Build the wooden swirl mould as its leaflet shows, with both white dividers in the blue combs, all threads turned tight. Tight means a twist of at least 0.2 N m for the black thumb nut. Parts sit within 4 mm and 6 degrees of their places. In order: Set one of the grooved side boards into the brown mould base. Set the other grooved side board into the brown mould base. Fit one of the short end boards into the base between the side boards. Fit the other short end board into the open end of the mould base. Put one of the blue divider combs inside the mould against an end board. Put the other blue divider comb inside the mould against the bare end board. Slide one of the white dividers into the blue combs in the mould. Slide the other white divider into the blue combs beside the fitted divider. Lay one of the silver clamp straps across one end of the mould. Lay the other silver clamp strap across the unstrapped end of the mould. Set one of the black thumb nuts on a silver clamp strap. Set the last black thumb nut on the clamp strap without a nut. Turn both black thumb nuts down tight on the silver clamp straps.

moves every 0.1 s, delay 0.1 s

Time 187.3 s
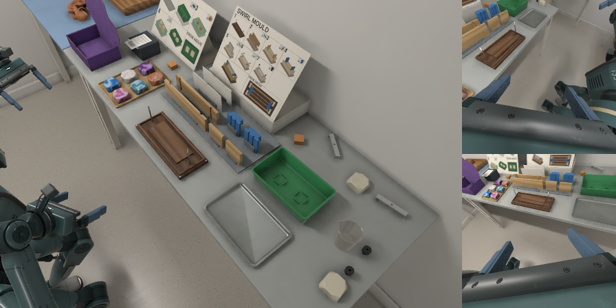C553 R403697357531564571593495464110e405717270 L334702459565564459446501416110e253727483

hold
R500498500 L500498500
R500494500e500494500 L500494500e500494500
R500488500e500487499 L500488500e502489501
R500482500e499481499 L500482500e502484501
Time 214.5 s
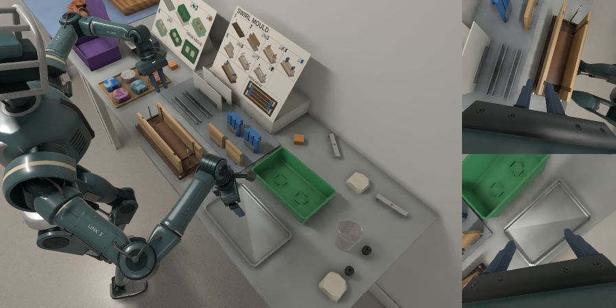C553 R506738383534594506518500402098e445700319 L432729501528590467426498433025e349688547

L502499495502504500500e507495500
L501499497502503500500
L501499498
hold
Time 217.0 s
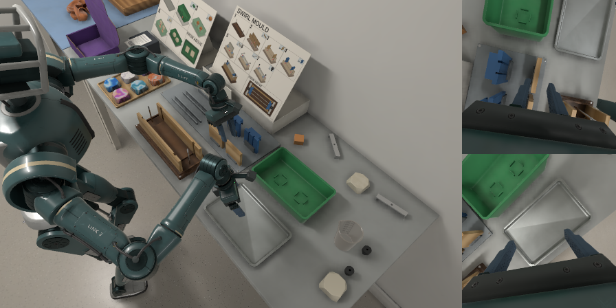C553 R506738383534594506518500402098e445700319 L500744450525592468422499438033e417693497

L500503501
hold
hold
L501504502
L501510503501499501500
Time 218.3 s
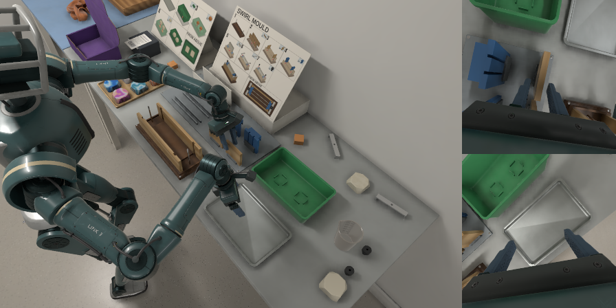C553 R506738383534594506518500402098e445700319 L500756452525592469422500437033e417699495

L500499500500500500466
hold
L500500500
hold
hold
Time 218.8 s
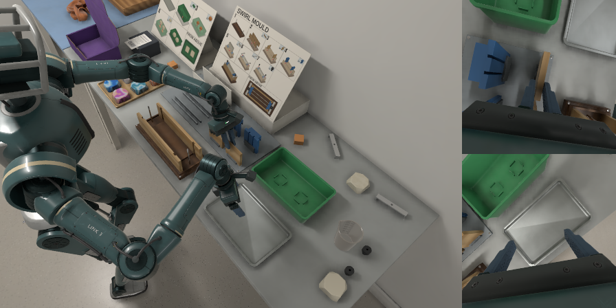C553 R506738383534594506518500402098e445700319 L500755452525592469422500437011e417699495

hold
L500497500
L500491500
L498480500500498500500
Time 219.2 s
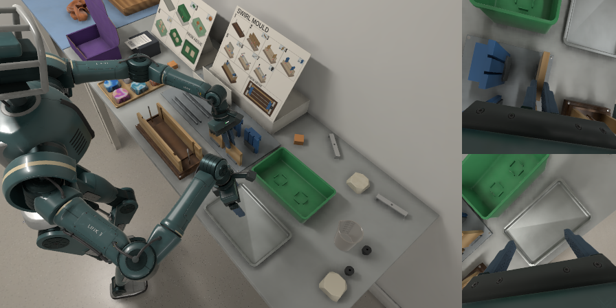C553 R506738383534594506518500402098e445700319 L500755452525592469422500437011e417698496

L494468499500494500500
L487464497500487500500
L477468495500478500500
L471476494500472500500e489476526
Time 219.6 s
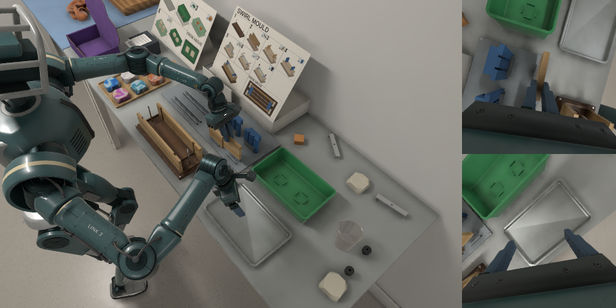C553 R506738383534594506518500402098e445700319 L496742451529592473432500427011e414690504

L469481493499470500500e490477519
L470484493499469500500e493478511
L470486494500469501500e497481503
L470486494500469501500
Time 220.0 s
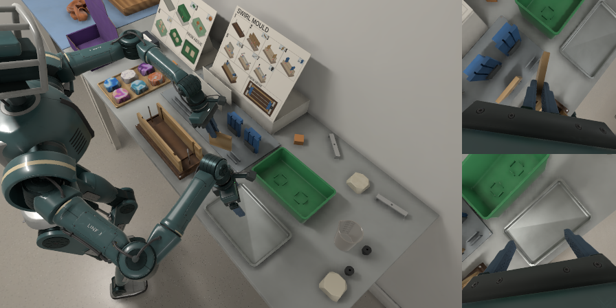C553 R506738383534594506518500402098e445700319 L483734448538592488470500404011e411680509

L470484494499469500500
L470485494499469500500
L469485493500469500500
L468486493500469501500
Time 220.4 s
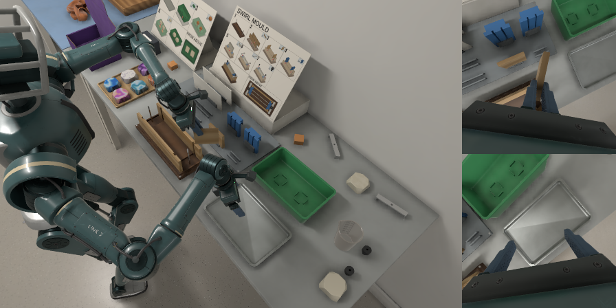C553 R506738383534594506518500402098e445700319 L470728445539592505515499401011e412674507

L467488493499469501500
L470498494499472500500
L474513494500477500500
L482521496500484501500
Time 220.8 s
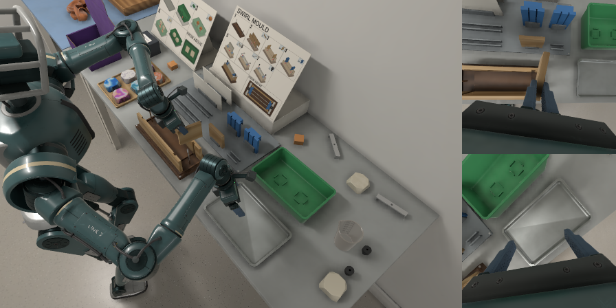C553 R506738383534594506518500402098e445700319 L456725443533592520555498416011e414671502

L492520498500492501500
L498513499
hold
L500501500
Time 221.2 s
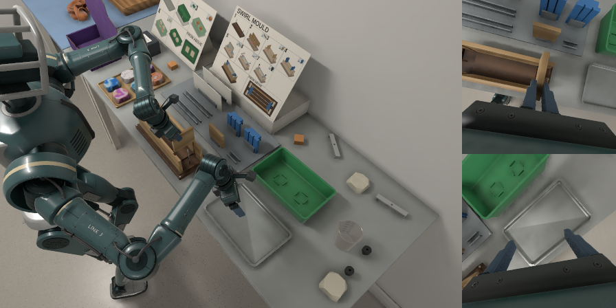C553 R506738383534594506518500402098e445700319 L453732442530592524564499423011e415674500

hold
hold
L499502499500501499500
L499505498
L499507498
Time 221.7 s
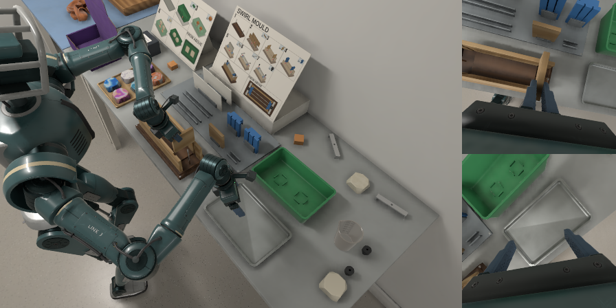C553 R506738383534594506518500402098e445700319 L453733442531592523563499422011e415675500

L500508498
L500511499
L500514500e501504500
L500518500e501505500
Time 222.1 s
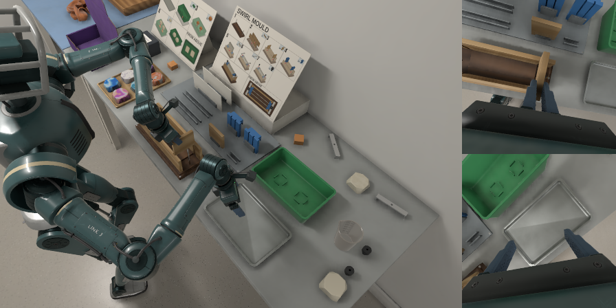C553 R506738383534594506518500402098e445700319 L453737441531592523563499422011e416677500

L500520500
L500522500
L500521500
L500522499
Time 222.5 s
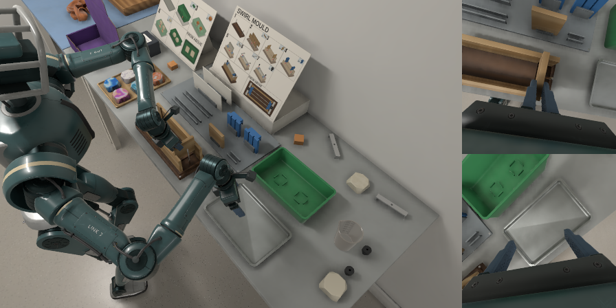C553 R506738383534594506518500402098e445700319 L453746441531592523563499422011e417681499

L500520499
L500514500
L500508500
hold
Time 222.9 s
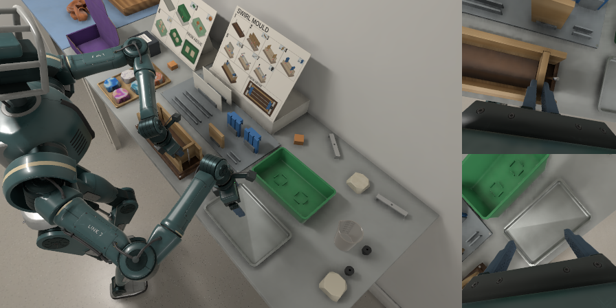C553 R506738383534594506518500402098e445700319 L453753441531592523563499422011e417685498

hold
hold
L499502500500500500513
hold
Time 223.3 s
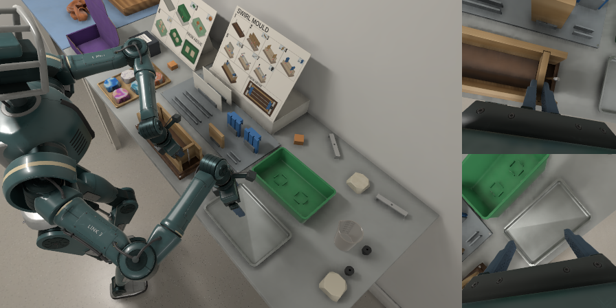C553 R506738383534594506518500402098e445700319 L453753441531592524563499422011e417685498

hold
hold
L500496500
L500489500
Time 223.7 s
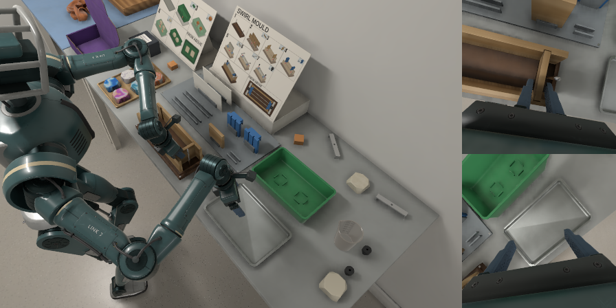C553 R506738383534594506518500402098e445700319 L453754441531592524563499422024e417685498

L501479501
L501468501500501501500
L507467507500508501510
L515478515500520502500
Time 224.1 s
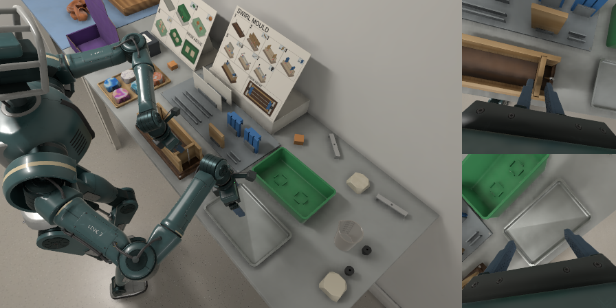C553 R506738383534594506518500402098e445700319 L454742442531592522559499419026e416679501

L521489521501528503500
L523495523501531503500
L522497522501532503500
L521499521500532503500
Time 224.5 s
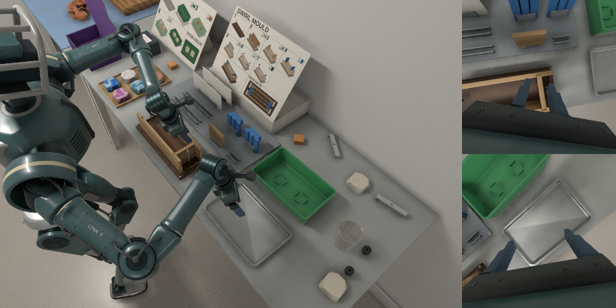C553 R506738383534594506518500402098e445700319 L463738451534594508519502402034e409677512

L521499521500532503500
L520499521501533503500
L520498521501533502500
L520499521501532502500
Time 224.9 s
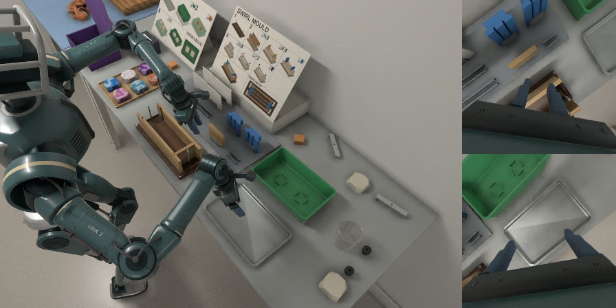C553 R506738383534594506518500402098e445700319 L472738460531595493472502404034e404680519

L519499522501532503500
L520499522501532503500
L518504521500530503500
L515514518500525502500
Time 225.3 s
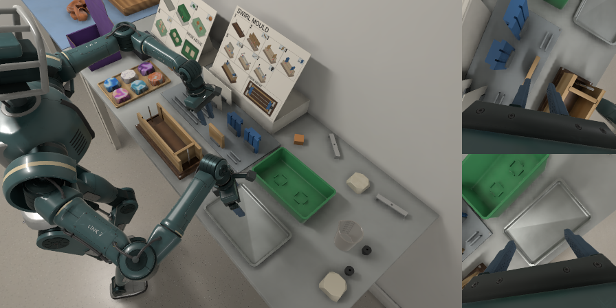C553 R506738383534594506518500402098e445700319 L480738470521596481432500426034e405684519

L510520512501516501500
L505519505501507500500
L501513500
L500506500
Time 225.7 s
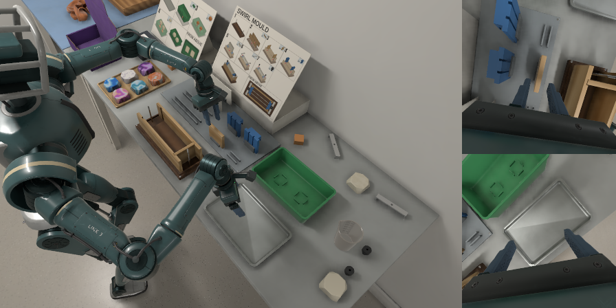C553 R506738383534594506518500402098e445700319 L483745473517596479422500437034e406688517

hold
L500500500
hold
L500502500
L500507500
L500514500
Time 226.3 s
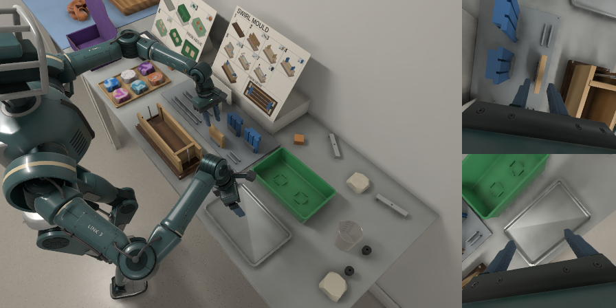C553 R506738383534594506518500402098e445700319 L483746473518596479422500437034e406689517

L500519500500500501500
L500519500
L499516499
L500510500
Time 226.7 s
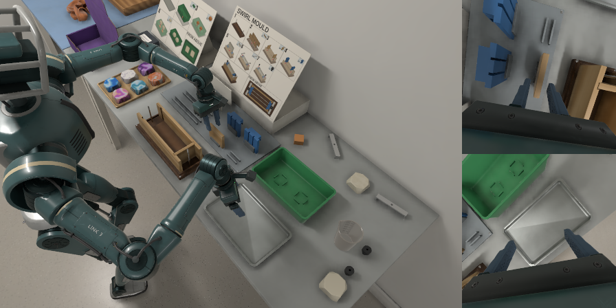C553 R506738383534594506518500402098e445700319 L483754473516596479422500437034e407693516

L500504500
hold
hold
hold
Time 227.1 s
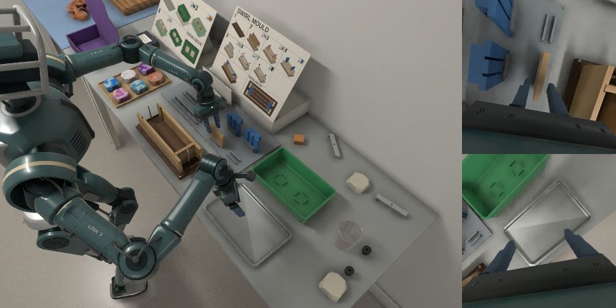C553 R506738383534594506518500402098e445700319 L483756473517596479422500437034e407693516

L500500500500500500466
hold
hold
hold
hold
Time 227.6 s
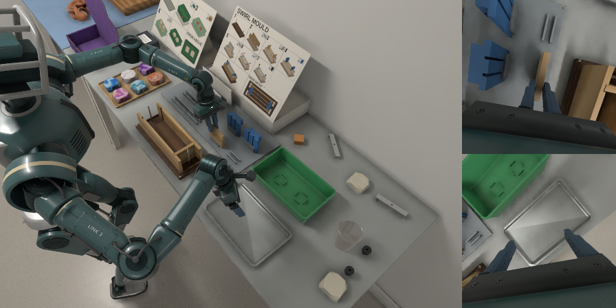C553 R506738383534594506518500402098e445700319 L483756473517596479422500437011e407693516

hold
L500496500
L500490500
L498479501500499500500e498486504
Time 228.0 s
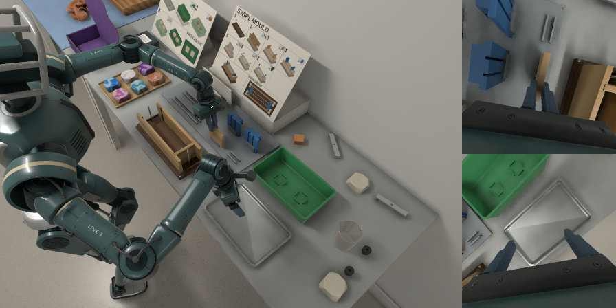C553 R506738383534594506518500402098e445700319 L483754473517596479422500437011e407692516

L494467502499496500500
L485461504500490500500
L471464506500481500500
L461473508500474500500
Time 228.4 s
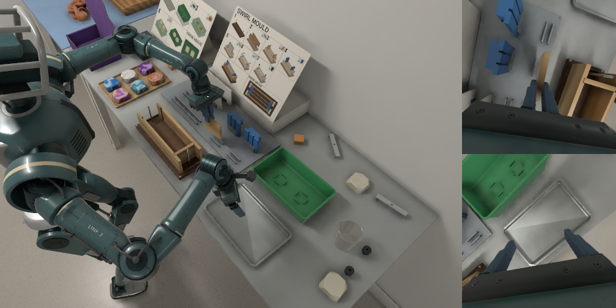C553 R506738383534594506518500402098e445700319 L476739474520596482433500426011e401683523

L457483510500471500500
L456488510500470501500
L456490509499469501500
L457490509499468500500
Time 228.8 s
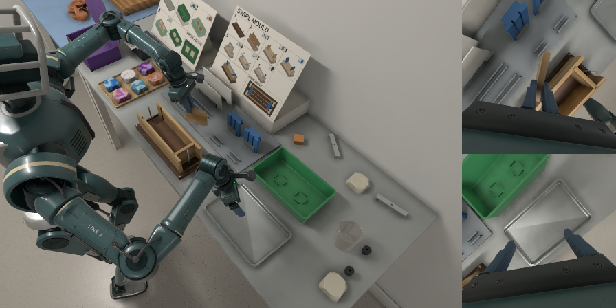C553 R506738383534594506518500402098e445700319 L457733478526596491472499404011e388678533

L457490510500469500500
L456490510500469501500e476490512
L456490510500468501500e477488510
L455490510500468501500
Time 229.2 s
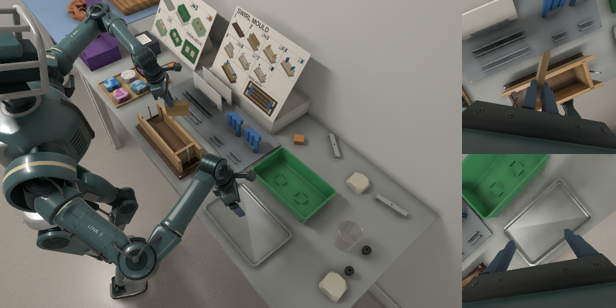C553 R506738383534594507518500402098e445700319 L439728482527596503518499402011e377673539

L454491510500469501500
L456496510500471501500
L460507508500474501500
L472514506500482501500
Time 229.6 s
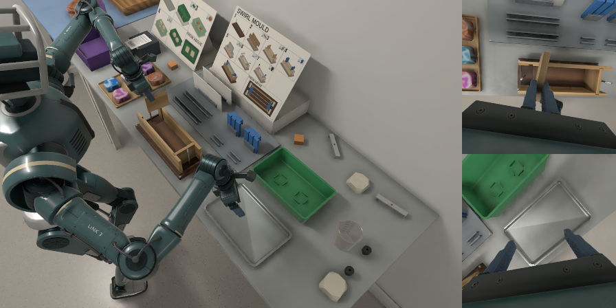C553 R506738383534594506518500402098e445700319 L420727486523596514557498418011e368673542

L486516503500491501500
L496513501
hold
hold
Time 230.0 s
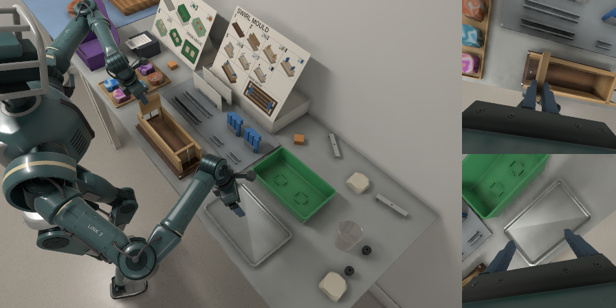C553 R506738383534594506518500402098e445700319 L416733487520597515563499423011e367675543

hold
L501502498
L501505497
L501507498
L500508499
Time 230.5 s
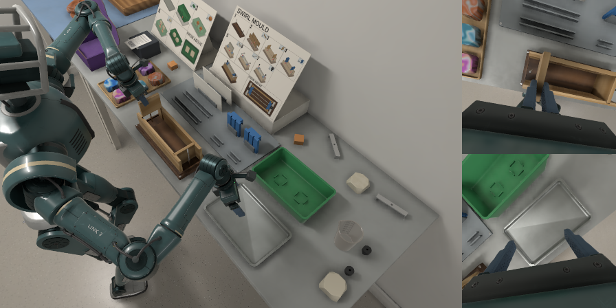C553 R506738383534594506518500402098e445700319 L417734486520597515563499423011e368676543

L500510500
L500513500e502503500
L500517500e503503499
L500521500
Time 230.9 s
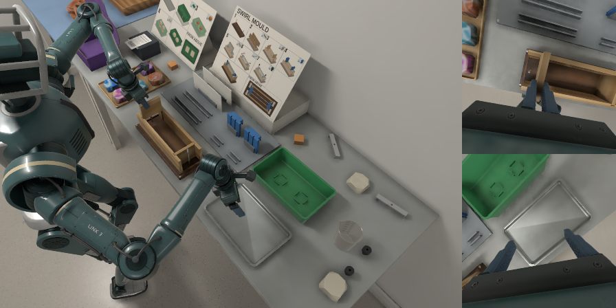C553 R506738383534594506518500402098e445700319 L417739486520597515563499423011e369678543

L500523500
L500522500
L500522500
L501521499
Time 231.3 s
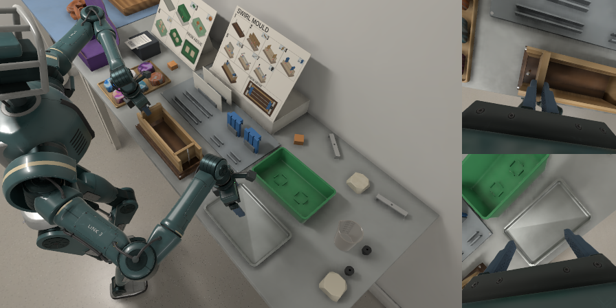C553 R506738383534594506518500402098e445700319 L417749486520597515563499423011e370682543

L500515499
L500509499
hold
hold
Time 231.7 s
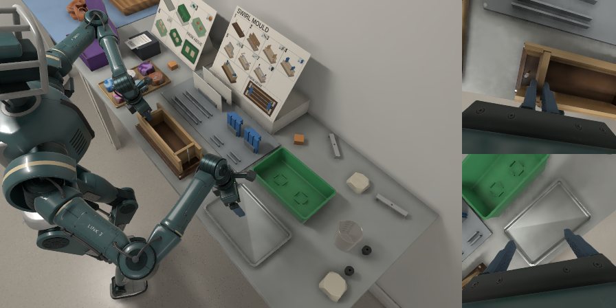C553 R506738383534594506518500402098e445700319 L417754486520597516563499423011e371685542

hold
L500503500500500500513
hold
hold
hold
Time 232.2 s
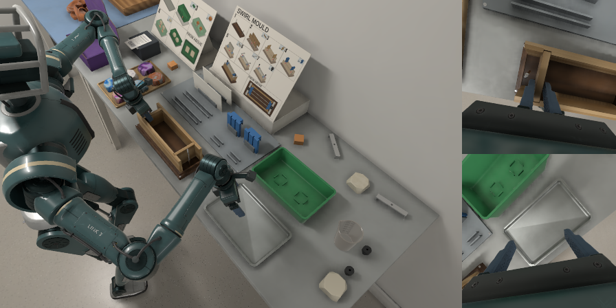C553 R506738383534594506518500402098e445700319 L417755486520597516563500423024e372685542

L500496500
L500491500
L502481500
L505469500
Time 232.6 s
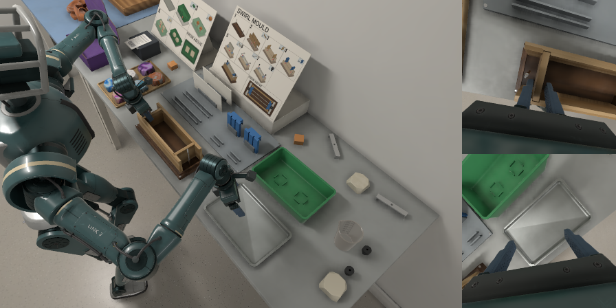C553 R506738383534594506518500402098e445700319 L417752486520597516563499423024e371683542

L517467499500500499540e506480496
L533475499501500499540
L546485498501500499540
L551492498501500498540
